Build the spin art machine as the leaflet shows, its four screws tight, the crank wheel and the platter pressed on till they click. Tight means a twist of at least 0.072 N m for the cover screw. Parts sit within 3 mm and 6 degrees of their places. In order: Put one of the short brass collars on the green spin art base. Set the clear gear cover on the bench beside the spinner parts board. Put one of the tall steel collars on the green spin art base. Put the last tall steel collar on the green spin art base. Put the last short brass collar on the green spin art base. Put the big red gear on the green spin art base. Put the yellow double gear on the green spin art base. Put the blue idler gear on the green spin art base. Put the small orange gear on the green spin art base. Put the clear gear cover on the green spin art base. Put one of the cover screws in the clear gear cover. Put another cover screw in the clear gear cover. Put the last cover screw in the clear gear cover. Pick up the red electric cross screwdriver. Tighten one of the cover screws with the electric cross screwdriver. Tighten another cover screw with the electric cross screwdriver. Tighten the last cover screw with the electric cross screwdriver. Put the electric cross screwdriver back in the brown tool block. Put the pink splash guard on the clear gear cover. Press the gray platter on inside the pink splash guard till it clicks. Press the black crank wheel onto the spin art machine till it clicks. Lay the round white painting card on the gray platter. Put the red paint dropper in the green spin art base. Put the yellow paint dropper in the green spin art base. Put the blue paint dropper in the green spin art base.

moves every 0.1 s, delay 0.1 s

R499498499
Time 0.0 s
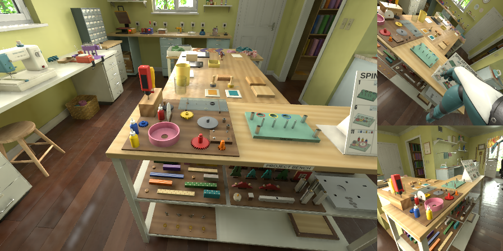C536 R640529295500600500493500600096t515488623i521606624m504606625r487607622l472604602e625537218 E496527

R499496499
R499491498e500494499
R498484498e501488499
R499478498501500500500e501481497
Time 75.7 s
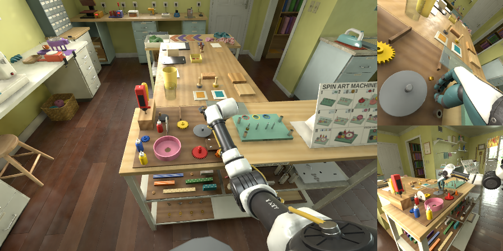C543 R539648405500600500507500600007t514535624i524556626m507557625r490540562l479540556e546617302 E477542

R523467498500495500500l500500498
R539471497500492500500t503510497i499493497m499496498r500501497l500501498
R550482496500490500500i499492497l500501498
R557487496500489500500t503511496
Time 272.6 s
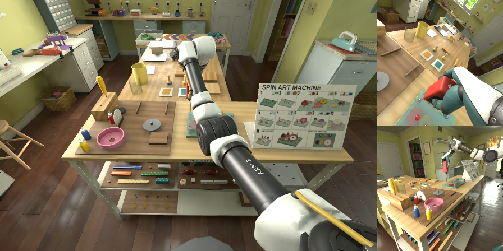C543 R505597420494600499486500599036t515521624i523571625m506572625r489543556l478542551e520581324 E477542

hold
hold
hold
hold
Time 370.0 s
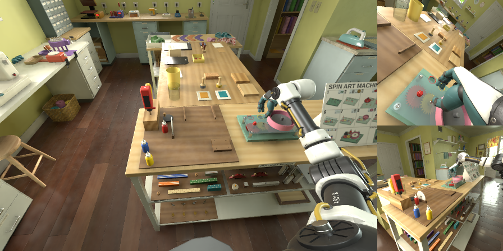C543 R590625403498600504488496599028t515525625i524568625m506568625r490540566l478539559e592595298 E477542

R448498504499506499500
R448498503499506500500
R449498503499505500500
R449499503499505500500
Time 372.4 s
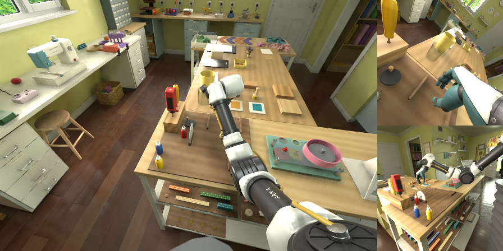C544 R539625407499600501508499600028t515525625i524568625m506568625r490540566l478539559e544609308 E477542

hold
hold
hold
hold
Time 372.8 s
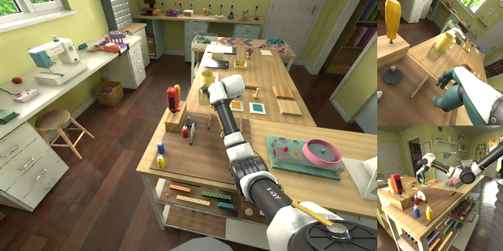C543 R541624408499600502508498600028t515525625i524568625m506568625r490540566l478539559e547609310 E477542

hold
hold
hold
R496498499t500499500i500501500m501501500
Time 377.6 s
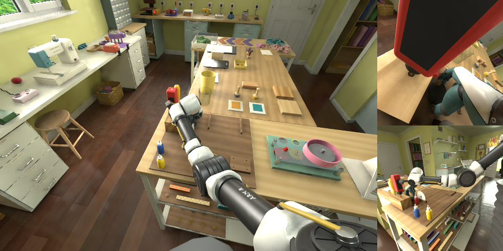C543 R507648411500600500520500598061t515508625i524585626m506583626r490540566l478539559e518606309 E477542

Rt500504500i500495500m500494500
Rt500504500i500495500m500494500
Rt500499500i500495500m500500499
Ri500495500
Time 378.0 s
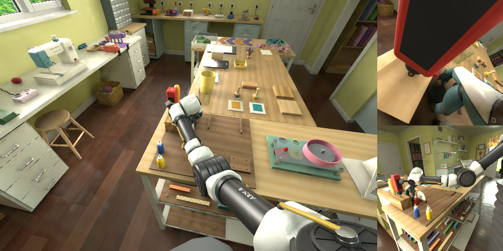C543 R507648411500600500520500598054t515510625i524579626m506579626r490540566l478539559e518606309 E477542

Rt500507500i500498500m500496499
Rt501522498i499493499m500489498r500500498l501500498
Rt502533494i499488498m499485497r500500497
Rt502533493i499485497m499484496r500500497l501500497
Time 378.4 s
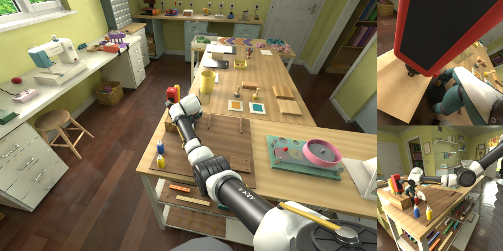C543 R507648411500600500520500598052t515511625i524578626m506578625r490540565l479539558e518606309 E477542

Rt502534492i499483496m499482495r500500497
R499494499t502533493m500482495r500500497l500500498
R499489499i498483497r500500497l500500498
R500475499r500500497l500501498
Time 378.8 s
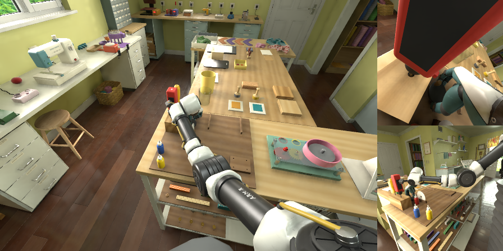C543 R506647411500600500520500598050t515512625i524577625m506577625r490540561l479539555e518606309 E477542

R501458498
R511451495500502500500t503534492i498484497m500483495r500501497l500501498
R528462490500506500500
R543478486500510500500
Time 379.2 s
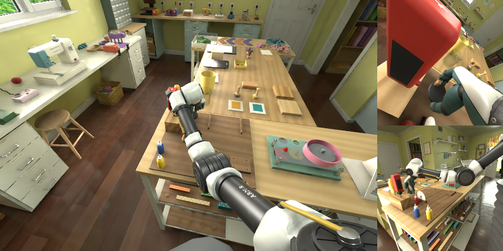C543 R510632410500600500522500598050t515512625i524577625m506577625r490541558l479541553e519605310 E477542

R551491484500512500500r499501499l500501498
R554497483499512500500
R554499482499512500500
R543504485500510499500r500502499
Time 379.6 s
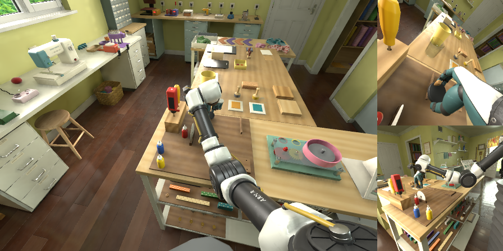C543 R531629404499600500538500593050t515512625i524577625m506577625r490542556l478542551e530611308 E477542

R526516490500506499500
R510518496
R502510498
hold
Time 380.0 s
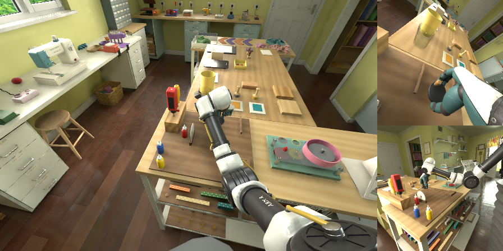C543 R540635401500600500545500589050t515512625i524577625m506577625r490543556l478542551e539615305 E477542

hold
hold
B496501500
B484504501
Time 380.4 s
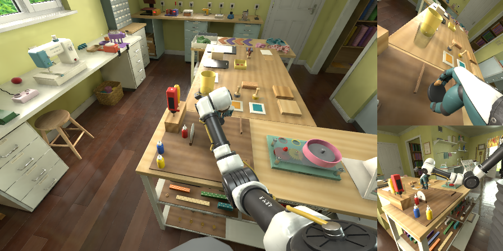C543 R541635401500600500545500589050t515512625i524577625m506577625r490543556l478542551e540616304 E477542

B469507502
B458509503
B455510503
B463508502
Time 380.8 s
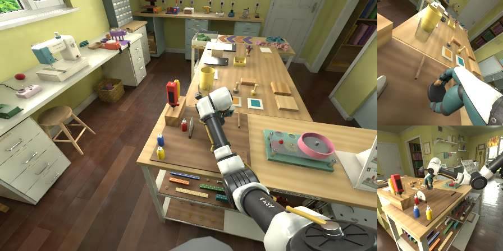C544 R541635399500600500545500589050t515512625i524577625m506577625r490543556l478542551e540616305 E477542

B477505501
hold
hold
hold
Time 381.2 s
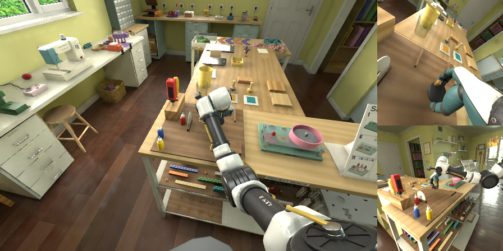C543 R540635403500600500545500589050t515512625i524577625m506577625r490543556l478542551e539615307 E477542

hold
hold
hold
hold
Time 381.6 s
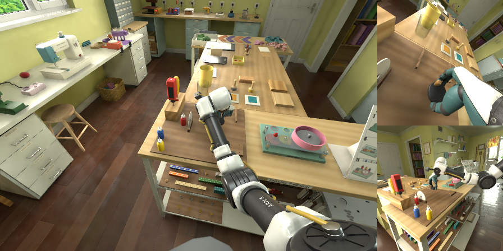C543 R541635400500600500545500589050t515512625i524577625m506577625r490543556l478542551e540616304 E477542

hold
hold
hold
R520493492500505500500
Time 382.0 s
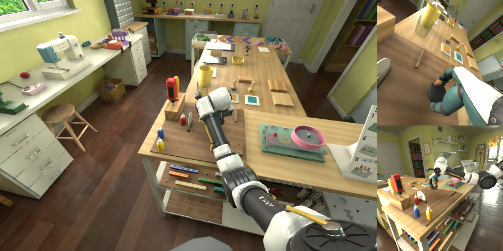C543 R541635401500600500545500589050t515512625i524577625m506577625r490543556l478542551e540616304 E477542

R541489485500509500500
R554487482500511500500
R552488482500512500500
R551487483500512500500
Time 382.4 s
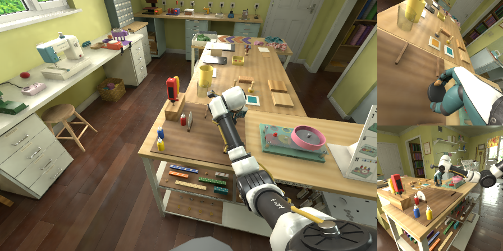C543 R557632396500600500555500583050t515512625i524577625m506577625r490543556l478542551e551616302 E477542

R549487484500511500500
R550487483500511500500
R550488483500512500500
R551487483500512500500
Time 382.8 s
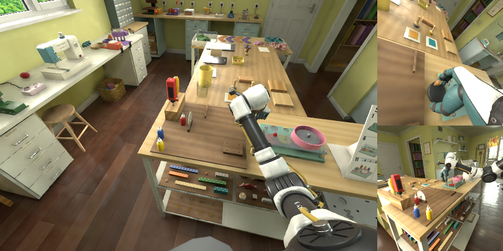C543 R578627389500600500569500573050t515512625i524577625m506577625r490543556l478542551e571613298 E477542

R550487483500512500500
R548489483500511500500
R543492485500510500500
R526503491
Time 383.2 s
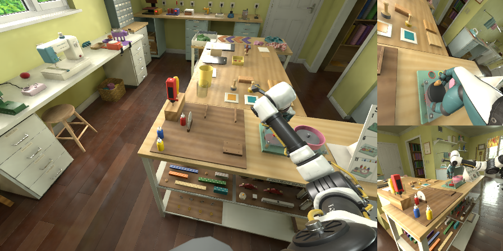C543 R598624382500600501580500560050t515512625i524577625m506577625r490543556l478542551e592602291 E477542

R510513496
R500512499
R498503500500501499500
hold
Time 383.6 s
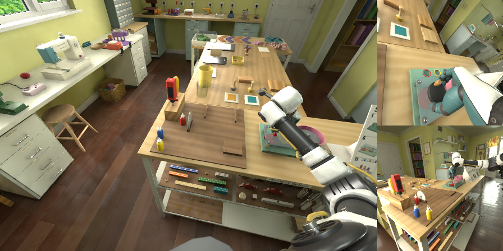C543 R603628381500600500582500558050t515512625i524577625m506577625r490543556l478542551e599597288 E477542

hold
hold
R501502497500499498500
R502505495499499497500
R501506496
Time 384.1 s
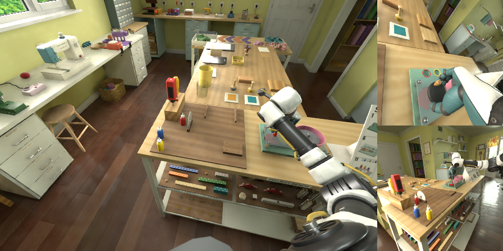C543 R603628381501600500582499557050t515512625i524577625m506577625r490543556l478542551e598598288 E477542

R500505498500501499500
R499503499
Ri497483497
hold
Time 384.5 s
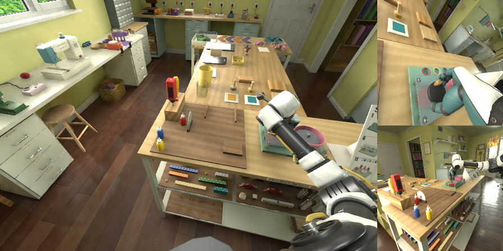C543 R604631380503600500582498557050t515512625i524577625m506577625r490543556l478542551e597600287 E477542

hold
hold
R499500499
R499502499499500500500
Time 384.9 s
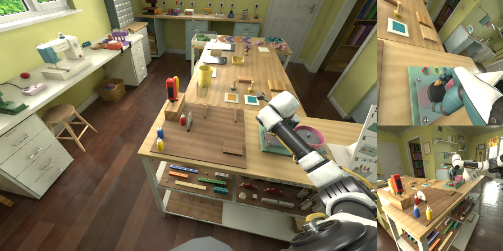C543 R604631380503600500582498557050t516512625i523578626m506577625r490543556l478542551e597600287 E477542

R499503499
R499502500t501533493m501483495
R499501499
hold
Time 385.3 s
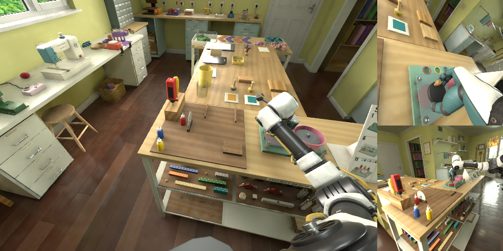C543 R604633380503600499582498557050t516512625i523578626m506577625r490543556l478542551e596601287 E477542

hold
hold
hold
R500501499
R500504499
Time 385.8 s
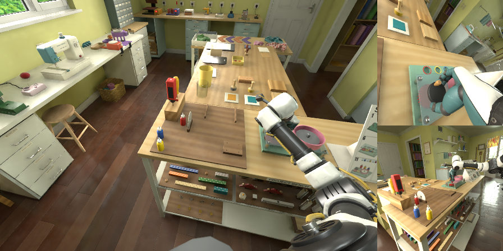C543 R604633380503600499582498557050t515512625i523577626m507577625r490543556l478542551e596601287 E477542

R499505499
R499505499
R499505499
hold
